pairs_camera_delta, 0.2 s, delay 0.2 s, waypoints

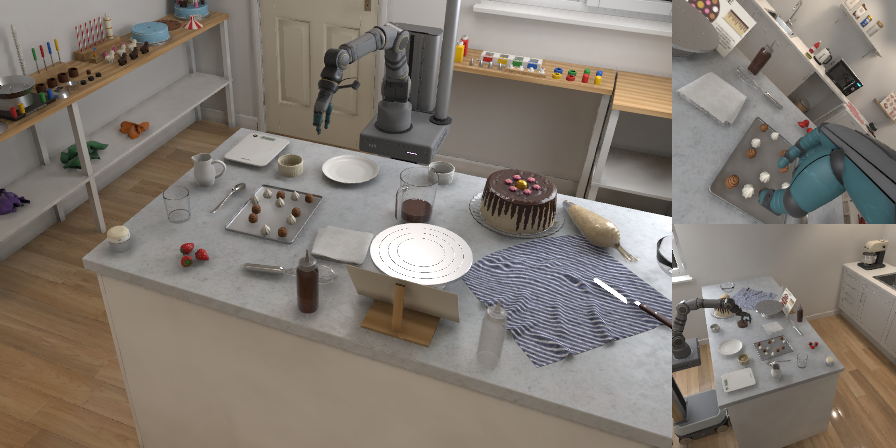R -42 -302 2055, -1 82 57, -50 49 -72, 18, tips 13 19 105, 13 61 106, 5 36 62. Base. Camera 1162, 1 -82 -57

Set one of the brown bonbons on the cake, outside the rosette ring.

position x=-31 y=+88 z=+12 rotation rx=-0.1 ry=-0.2 rz=+0.2 grip=+5 thumb thumb_x=+0 thumb_y=-4 thumb_z=+0 index index_x=+0 index_y=+2 index_z=+0 middle middle_x=+0 middle_y=+0 middle_z=-1 | base forward=+0 left=+0 turn_left=+0.0
